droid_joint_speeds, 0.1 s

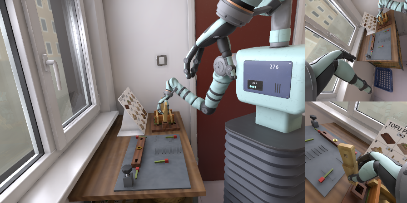R joints -2 24 70 102 105 -139 34, 216 -574 152, 2 40 -92, 93 -33 -13, 19, tips 11 22 106, 19 54 104, 4 54 103. L joints 102 68 -68 91 147 -85 4, 479 138 494, 0 0 -100, -34 94 0, 81, tips 13 10 103, 18 -89 104, 3 -90 105. Torso joints 317. Base. Camera 772 461 557, -40 -88 -27, -90 43 -8

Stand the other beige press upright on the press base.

[-0.05, 0.66, 0.21, -1.58, 0.82, -0.11, -0.17, 0.94, 0.000, 0.000, 0.000, 0.000, 0.000, 0.000, 0.000, 0.000, 0.000, 0.01, 0.00, 0.00, -0.01, 0.01, -0.01, 0.01, 0.00, 0.000, 0.000, 0.000, 0.000, 0.000, 0.000, 0.000, 0.000, 0.000, -0.004, 0.000, 0.000, 0.00]
